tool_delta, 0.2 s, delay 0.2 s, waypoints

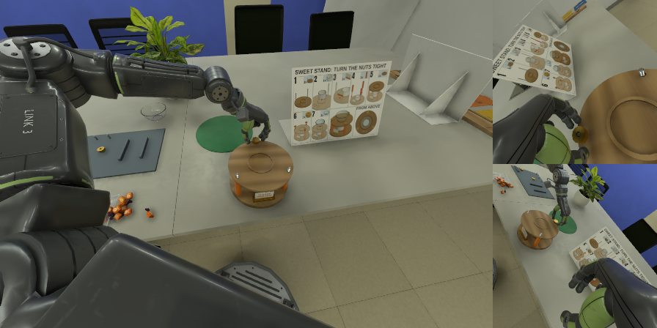R 437 165 191, 1 100 -3, -63 3 77, 36, tips 15 21 125, 23 72 125, 6 73 125, -10 40 66, -22 39 60. L 30 379 426, -1 100 0, -90 -1 -43, 37, tips 15 -21 124, 24 -73 125, 6 -73 126, -10 -39 65, -22 -39 59. Base. Head 20 50. Camera 509, 0 77 64, 100 0 0

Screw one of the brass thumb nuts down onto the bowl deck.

R500500500500499500501t500500500i500501500m500500500r500500499l500500500 L502500500500501428501t500500500i500500500m500500500r500500500l501500500 B500500500 E500498
